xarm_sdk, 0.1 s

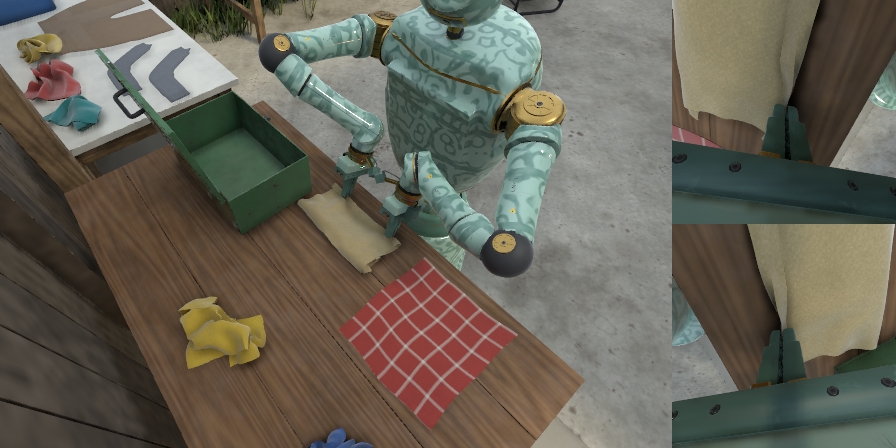R 359 -68 23, 35 -1 -94, 94 0 35, 2. L 359 120 23, 34 1 -94, -94 0 -34, 2. Base. Camera 826 497 863, -36 -47 -81, -78 62 -2
right.set_servo_cartesian([359.1, -67.6, 23.2, 159.7, 0.3, 89.7])
right.set_gripper_position(15)
left.set_servo_cartesian([358.5, 119.9, 23.2, -160.2, 0.7, -89.6])
left.set_gripper_position(15)
base.move(0.0, 0.0, 0.0)

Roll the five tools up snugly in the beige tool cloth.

right.set_servo_cartesian([355.3, -67.9, 22.7, 159.7, 0.3, 89.7])
right.set_gripper_position(8)
left.set_servo_cartesian([354.7, 119.6, 22.7, -160.2, 0.7, -89.6])
left.set_gripper_position(12)
base.move(-0.1, 0.2, 0.0)
